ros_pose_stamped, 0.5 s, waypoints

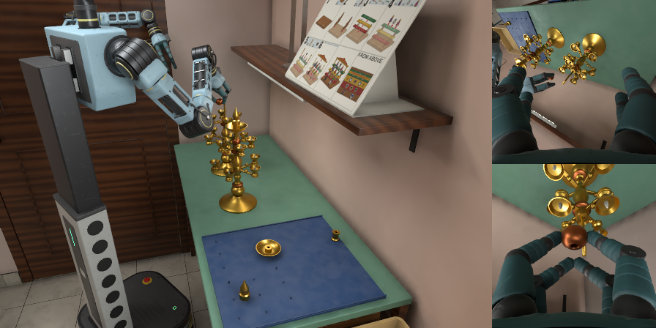R 517 -83 367, 48 11 -87, -23 97 0, 25, tips 19 -20 131, 19 21 131, -19 6 127, -19 -6 127. L 460 201 485, -1 -59 -81, 56 66 -50, 112, tips 19 66 131, 19 -66 131, -19 -66 131, -19 66 131. Base. Camera -424 -1176 782, 63 63 -45, 71 -71 -1
right_pose: {position: {x: 0.5171, y: -0.0831, z: 0.3673}, orientation: {x: -0.114, y: 0.960, z: 0.028, w: 0.252}}
right_gripper: {position: 0.0253}
right_thumb: {thumb_x: 0.0185, thumb_y: -0.0201, thumb_z: 0.1307}
right_index: {index_x: 0.0186, index_y: 0.0214, index_z: 0.1310}
right_middle: {middle_x: -0.0186, middle_y: 0.0062, middle_z: 0.1267}
right_ring: {ring_x: -0.0186, ring_y: -0.0064, ring_z: 0.1266}
left_pose: {position: {x: 0.4600, y: 0.2009, z: 0.4850}, orientation: {x: 0.280, y: 0.908, z: -0.299, w: 0.084}}
left_gripper: {position: 0.1117}
left_thumb: {thumb_x: 0.0186, thumb_y: 0.0661, thumb_z: 0.1310}
left_index: {index_x: 0.0186, index_y: -0.0661, index_z: 0.1310}
left_middle: {middle_x: -0.0186, middle_y: -0.0661, middle_z: 0.1310}
left_ring: {ring_x: -0.0186, ring_y: 0.0661, ring_z: 0.1310}
base: {forward: 0.0000, left: 0.0000, turn_left: 0.000}

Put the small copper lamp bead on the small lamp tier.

right_pose: {position: {x: 0.5724, y: -0.0490, z: 0.3846}, orientation: {x: -0.202, y: 0.949, z: 0.050, w: 0.238}}
right_gripper: {position: 0.0102}
right_thumb: {thumb_x: 0.0185, thumb_y: -0.0070, thumb_z: 0.1266}
right_index: {index_x: 0.0186, index_y: 0.0013, index_z: 0.1231}
right_middle: {middle_x: -0.0186, middle_y: 0.0017, middle_z: 0.1248}
right_ring: {ring_x: -0.0186, ring_y: -0.0018, ring_z: 0.1247}
left_pose: {position: {x: 0.4603, y: 0.2014, z: 0.4849}, orientation: {x: 0.280, y: 0.908, z: -0.299, w: 0.084}}
